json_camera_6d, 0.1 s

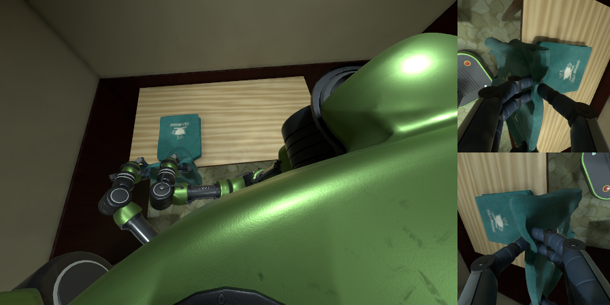R -238 58 722, -5 -6 100, 10 99 6, 1, tips 0 -13 145, 12 4 147, -12 6 146. L -385 73 715, -4 -6 100, -10 -99 -6, 1, tips 0 12 144, 12 -7 146, -12 -6 146. Base. Camera 975, 0 -36 -93
{"right": {"position": [-0.238, 0.058, 0.722], "rotation": [0.994, -0.103, 0.041, 0.100, 0.993, 0.065], "gripper": 0.001, "thumb": [0.000, -0.013, 0.145], "index": [0.012, 0.004, 0.147], "middle": [-0.012, 0.006, 0.146]}, "left": {"position": [-0.385, 0.073, 0.715], "rotation": [-0.994, 0.101, -0.038, -0.099, -0.993, -0.061], "gripper": 0.001, "thumb": [0.000, 0.012, 0.144], "index": [0.012, -0.007, 0.146], "middle": [-0.012, -0.006, 0.146]}, "base": [0.000, 0.000, 0.000]}

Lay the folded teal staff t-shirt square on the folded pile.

{"right": {"position": [-0.238, 0.058, 0.721], "rotation": [0.994, -0.103, 0.040, 0.101, 0.993, 0.065], "gripper": 0.000, "thumb": [0.000, 0.006, 0.136], "index": [0.012, -0.012, 0.139], "middle": [-0.012, -0.007, 0.140]}, "left": {"position": [-0.385, 0.073, 0.714], "rotation": [-0.994, 0.102, -0.038, -0.100, -0.993, -0.062], "gripper": 0.000, "thumb": [0.000, -0.005, 0.136], "index": [0.012, 0.008, 0.139], "middle": [-0.012, 0.007, 0.139]}, "base": [0.007, -0.003, 0.000]}
